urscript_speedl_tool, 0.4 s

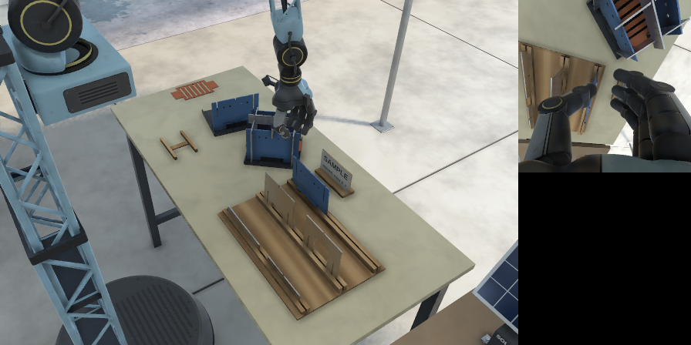R 98 868 1151, 6 100 7, 69 -9 72, 24, tips 0 -25 175, 30 23 178, 0 23 178, -30 23 178. Camera 1940, 0 67 74, 100 0 0

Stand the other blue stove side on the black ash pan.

speedl(in_tool([-0.228, -0.058, 0.074, 0.04, -0.03, 0.53]), a=5)
rq_move(214)
set_thumb([0.000, 0.000, 0.000])
set_index([0.000, 0.000, 0.000])
set_middle([0.000, 0.000, 0.000])
set_ring([0.000, 0.000, 0.000])
